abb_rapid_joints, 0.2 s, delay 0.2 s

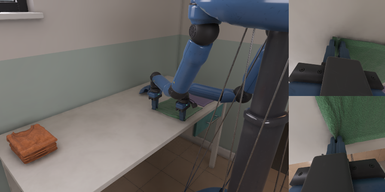R joints -48 9 87 -4 -98 22, 360 81 815, 3 -6 -100, 44 -90 7, 4. L joints -4 22 70 0 -91 34, 565 179 815, 0 -1 -100, 50 -86 0, 15. Torso joints 727. Base. Camera -636 770 1484, 84 -36 -40, -38 -92 2
T_ROB_R: MoveAbsJ [-48.4,9.1,87.3,-3.6,-97.9,22.0], vmax, fine, tool0;
T_ROB_R: g_MoveTo 4.5;
T_ROB_L: MoveAbsJ [-4.2,21.8,69.6,0.3,-91.4,34.4], vmax, fine, tool0;
T_ROB_L: g_MoveTo 14.5;
Set_torso [726.8];
Set_base [0.0,0.0,0.0];

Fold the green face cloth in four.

T_ROB_R: MoveAbsJ [-48.3,9.2,86.9,-3.5,-97.7,21.8], vmax, fine, tool0;
T_ROB_R: g_MoveTo 0.0;
T_ROB_L: MoveAbsJ [-4.4,22.0,68.5,0.3,-90.8,34.3], vmax, fine, tool0;
T_ROB_L: g_MoveTo 10.5;
Set_base [0.0,-0.1,0.0];
